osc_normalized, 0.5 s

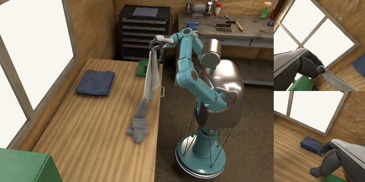R 513 -214 1114, 24 31 -92, 97 -12 22, 52, tips 15 14 125, 21 80 125, 4 81 125. L 517 74 1347, 57 10 -82, -81 -13 -57, 0, tips 17 -42 123, 22 -54 125, 5 -53 123. Base. Camera 447 1241 1979, 11 -76 -64, -99 -15 1

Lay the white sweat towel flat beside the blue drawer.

[-0.066, 0.268, 0.159, 0.523, 0.031, -0.062, 0.01, 0.000, -0.021, 0.001, 0.000, 0.010, 0.000, 0.000, -0.003, 0.002, 0.000, 0.000, 0.000, 0.000, 0.000, 0.000, 1.00, 0.000, 0.000, 0.000, 0.000, 0.000, 0.000, 0.000, 0.000, 0.000, 0.000, 0.000, 0.000]
